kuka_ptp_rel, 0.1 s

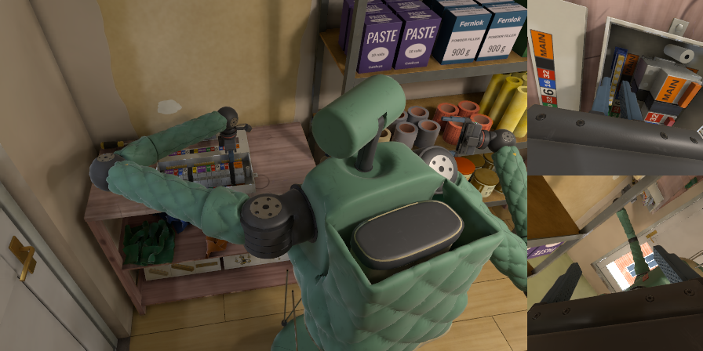R joints -48 29 68 134 -30 76 -133, 281 -517 272, 50 86 5, -31 23 -92, 110. L joints 84 44 -96 111 82 -82 -36, 708 147 53, 0 -1 -100, -97 24 0, 16. Torso joints 694. Base. Camera -461 454 1139, 66 -26 -71, -38 -92 -2

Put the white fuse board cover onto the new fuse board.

R: PTP_REL {A1 0.01, A2 -0.13, A3 -0.20, A4 -0.06, A5 -0.13, A6 0.10, A7 -0.19}
L: PTP_REL {A1 0.70, A2 0.16, A3 0.89, A4 -0.05, A5 1.00, A6 -1.07, A7 -0.15}
SET_torso({t1 2.1})
